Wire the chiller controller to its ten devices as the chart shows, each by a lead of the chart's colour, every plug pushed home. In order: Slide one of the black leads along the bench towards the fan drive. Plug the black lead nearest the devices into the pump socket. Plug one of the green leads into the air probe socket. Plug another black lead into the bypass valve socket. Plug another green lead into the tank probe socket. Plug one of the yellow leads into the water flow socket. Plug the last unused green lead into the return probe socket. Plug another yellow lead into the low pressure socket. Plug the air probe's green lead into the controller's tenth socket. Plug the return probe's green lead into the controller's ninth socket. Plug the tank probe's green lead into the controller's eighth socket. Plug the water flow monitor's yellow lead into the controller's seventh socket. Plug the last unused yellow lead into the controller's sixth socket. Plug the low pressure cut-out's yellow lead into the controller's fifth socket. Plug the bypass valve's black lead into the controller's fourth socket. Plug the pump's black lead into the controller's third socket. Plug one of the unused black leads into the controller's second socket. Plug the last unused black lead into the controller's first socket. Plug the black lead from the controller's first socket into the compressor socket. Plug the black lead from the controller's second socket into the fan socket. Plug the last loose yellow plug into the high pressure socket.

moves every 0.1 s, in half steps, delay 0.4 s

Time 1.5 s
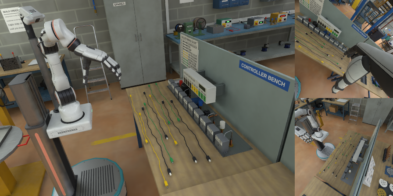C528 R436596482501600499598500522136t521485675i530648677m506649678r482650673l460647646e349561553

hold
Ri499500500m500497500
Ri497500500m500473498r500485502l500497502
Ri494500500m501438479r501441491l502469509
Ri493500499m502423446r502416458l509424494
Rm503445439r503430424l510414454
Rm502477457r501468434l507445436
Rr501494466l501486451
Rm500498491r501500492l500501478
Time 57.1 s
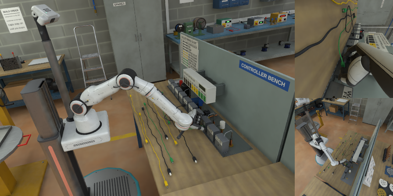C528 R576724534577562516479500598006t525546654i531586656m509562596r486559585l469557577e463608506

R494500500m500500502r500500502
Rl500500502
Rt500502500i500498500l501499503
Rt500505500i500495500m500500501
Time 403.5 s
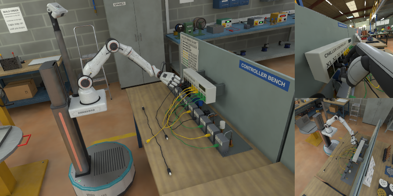C528 R560684632580560494520464409006t524547655i525586657m509562603r486557594l470557583e427591640

R476468505497496500500l501500500
R467468505494492500500
R460474503492486499500
R452478500489478499500
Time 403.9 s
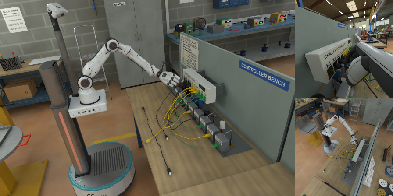C528 R558681633580560494520464409005t524548655i525586657m509562605r486557594l469556584e425589640

R444478496486472499500
R435478496486468499500
R431476497487466498500
R428478497489464499500
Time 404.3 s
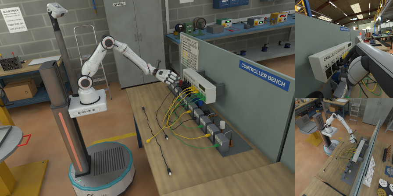C528 R550676634581559499530458414005t524548655i525586657m509562605r486557594l470556584e417581637

R427482492490464501500
R426490488493466501500
R427498484494466502500
R431510478495468507500
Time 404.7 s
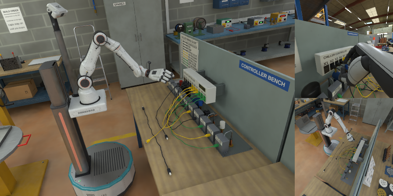C528 R536671634580559513549449429005t524548655i525586657m509562605r486557594l470556584e404571630

R434520473497470508500
R437530470496472511500
R439538466496476514500
R439542463499478517500
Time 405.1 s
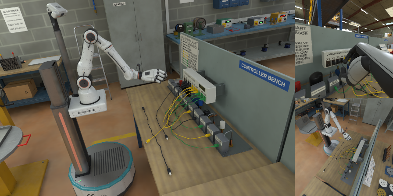C528 R520670632573562528565447446005t524548655i525586657m509562605r486557594l470556584e393566622

R440542462499478517500
R442544463497478518500
R442546463499478520500
R447546467500478521500
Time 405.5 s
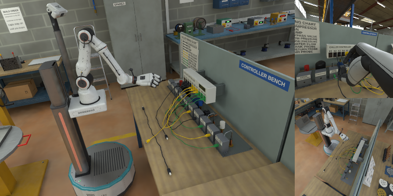C528 R506679626561569539579453461005t524548655i525586657m509562605r486557594l470556584e388564616

R451550468497476521500
R457552472496476522500
R462556475494474524500
R467558478493472525500
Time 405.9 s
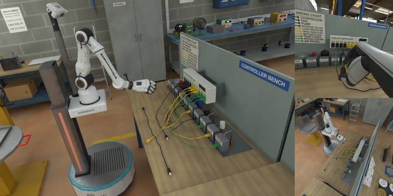C528 R492689619544577547590464475005t524548655i525586657m509562605r486557594l470556584e387564610

R471558482491470524500
R477556486492470521500
R481554490490470519500
R485550495489472518500
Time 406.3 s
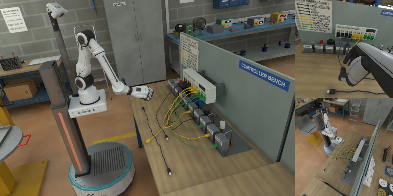C528 R482702614521584550598479495005t524548655i525586657m509562605r486557594l470556584e393567603

R489540496491476514500
R490528498492482509500
R493516498494488505500
R496508498497492503500
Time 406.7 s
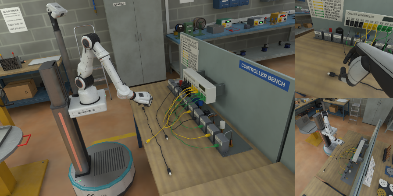C528 R477715612497589546598494518005t524548655i525586657m509562605r486557594l470556584e402572597

R499502498
hold
hold
R496504511499502498500t500499500i500501500
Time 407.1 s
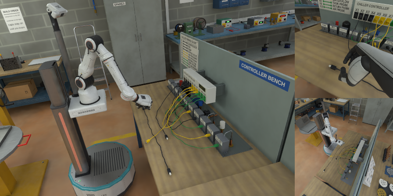C528 R475719611488590542596500528005t524548655i525586657m509562605r486557594l470556584e406575595

R494510521497504500500
R489518536498506501500
R485524547500508500500
R486530544499508498500
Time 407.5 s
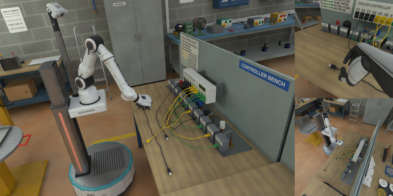C528 R475720612488590542596499528005t524547655i525587657m509562605r486557594l470556584e406575595

R488530532499506498500
R493530517
R498528507
R500524503
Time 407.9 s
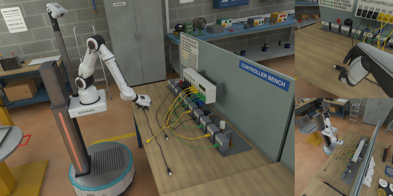C528 R473725621490590542597500523007t524547655i525587657m509562605r486557594l470556584e409575599

R498520501
hold
hold
hold
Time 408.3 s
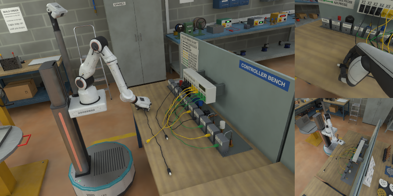C528 R472731623490590542598500522007t524547655i525587657m509562605r486557594l470556584e412578598

Ri499500500
R497502500
hold
Rt500499501
Rt499502501i500498501
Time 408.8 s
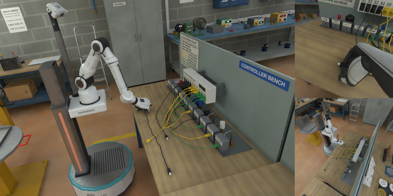C528 R472733623491590542598500522006t525547654i525587656m509562605r486557594l470556584e415580598

Rt499504500i500496500
Ri501495500
Rt500504500i501495500
Rt500505497i501494497m500500498r500500498l500500499
Rt501513494i502488493m500500495r500500496l500500496
Rt502519490i503482489r500500496l501501496
Rm500500495r500500496l501501496
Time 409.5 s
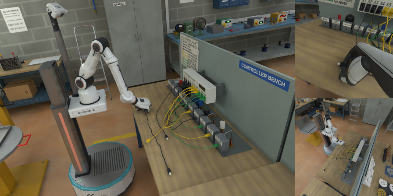C528 R472733623491590542598500522002t525549655i526584657m509562605r486557594l470556584e414580598

Rt502519491m500500496r500500496l501501497
Ri504482490m500500496r500500496l501501497
Rm500500496r500501496l500501497
R500498500m500500496r500501496l500501497
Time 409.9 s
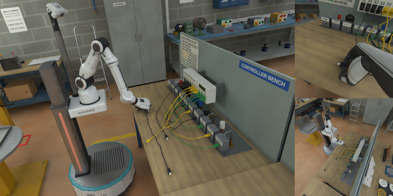C528 R472733623491590542598500522001t525550654i525583656m509562600r486557589l470556580e415580597

R500490500m500500496r500501496l500501497
R498480501500502500500t502517493i500483491m500500496r499501496l500501497
R498466501502504499500t502512495i499487493m500501496r499501496l500501497
R501456502503508495500t502508497i500491496m500501496l500501497
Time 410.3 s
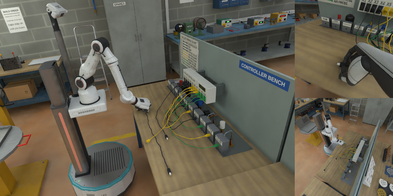C528 R472733623491590542598500522000t525551653i529583656m509562595r486557584l470558576e415580597

R504452502503514492500t502511495i502489494m500502498r500502498
R505452503506518489500t502509496i502491495m500502499
R510450505507522486500t502511495i502489494m500501500r500503500
R512450505505526482500t502513494i502487493l500500501
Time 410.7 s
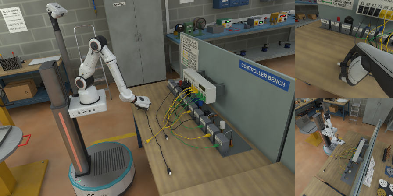C528 R473727623494590543598498519001t524551654i525583656m509563589r486558580l469559572e409576600

R525446507504526478500t502515493i503485492
R540444510503526476500t503517492i504483491
R556446512499522474500t503519491i504481490
R564446513498520473500i503481489
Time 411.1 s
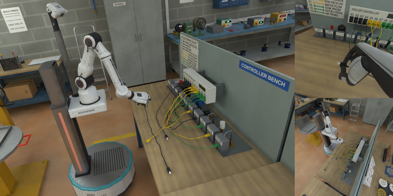C528 R475717624508589546599489504002t525551654i526583656m509564588r486561579l469560571e402571602

R566446514498520473500i501480489
R559450515496522474500t503519491
R550454518495522476500
R541458520492522478500
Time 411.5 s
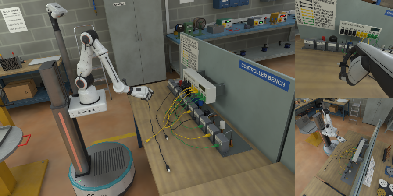C528 R488703626535584542594469485001t525551654i529583657m509564589r486561579l468560572e396567610

R531462521491522481500
R523466520491522484500
R516470521492522485500
R507474523492520488500
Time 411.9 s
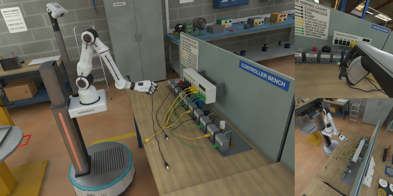C528 R501692629554578531584453473001t525551654i526583657m509564589r486561579l468560572e395566616

R501480523491522492500
R503482521489524494500
R522484526491524492500
R546484529492526494500
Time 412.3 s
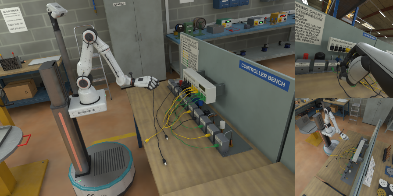C528 R505686633566574517573443463001t525551655i526583657m509564589r486561579l468560572e394566623

R559486528496530495500
R559488525497534497500
R555492521500536497500
R554494516502536499500
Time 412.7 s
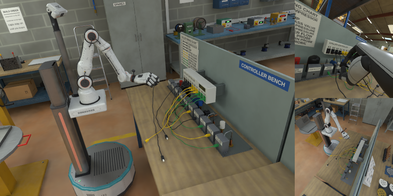C528 R510682637571571500563437454001t525551655i526583657m509564589r486561579l468560572e396568631

R552498511506536500500
R549500505508536501500
R545502500510534502500
R543504497511532504500
